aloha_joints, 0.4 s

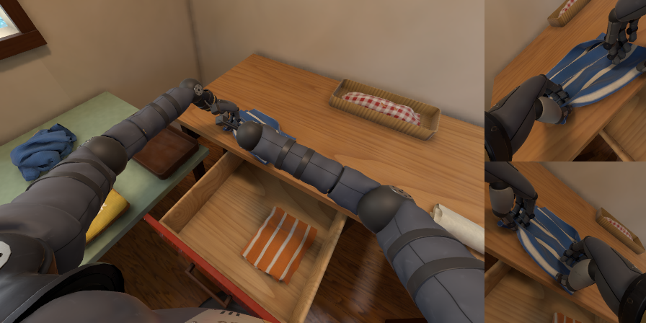R joints 60 -1 -77 75 14 -86 89, 601 89 873, 14 7 -99, 95 -28 11, 26, tips 15 27 124, 21 68 126, 4 67 125, -12 67 121, -29 69 109. L joints 57 32 -52 57 80 -55 -27, 686 211 857, -3 -12 -99, -78 62 -5, 0, tips 17 -43 122, 22 -58 126, 4 -56 124, -12 -51 121, -27 -54 109. Torso joints 704. Base. Head 15 52. Camera 121 19 1409, 60 16 -79, 26 -97 0
[0.995, 0.550, -0.915, 1.002, 1.400, -0.968, -0.477, 0.00, 0.017, -0.043, 0.122, 0.022, -0.058, 0.126, 0.004, -0.056, 0.124, -0.012, -0.051, 0.121, -0.027, -0.054, 0.109, 1.041, -0.024, -1.340, 1.303, 0.244, -1.508, 1.560, 0.27, 0.015, 0.027, 0.124, 0.021, 0.068, 0.126, 0.004, 0.067, 0.125, -0.012, 0.067, 0.121, -0.029, 0.069, 0.109, 0.704, 0.000, 0.000, 0.000, 0.261, 0.907]

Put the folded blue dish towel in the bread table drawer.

[0.992, 0.545, -0.916, 0.988, 1.403, -0.967, -0.486, 0.00, 0.018, -0.064, 0.112, 0.020, -0.041, 0.119, 0.005, -0.050, 0.122, -0.012, -0.049, 0.120, -0.027, -0.054, 0.109, 1.045, -0.026, -1.336, 1.299, 0.247, -1.509, 1.555, 0.36, 0.015, 0.022, 0.124, 0.021, 0.071, 0.126, 0.004, 0.071, 0.125, -0.012, 0.071, 0.121, -0.028, 0.073, 0.109, 0.704, 0.000, 0.000, 0.001, 0.260, 0.908]
